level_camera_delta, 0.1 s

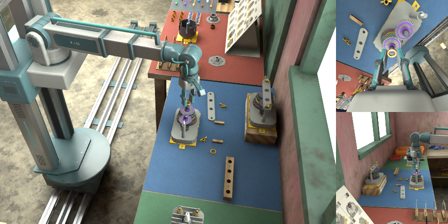R 81 985 1027, 0 100 0, -87 0 -50, 24. Camera 1134, 0 72 70, 100 0 0

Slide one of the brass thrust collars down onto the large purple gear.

R499503501500500500487
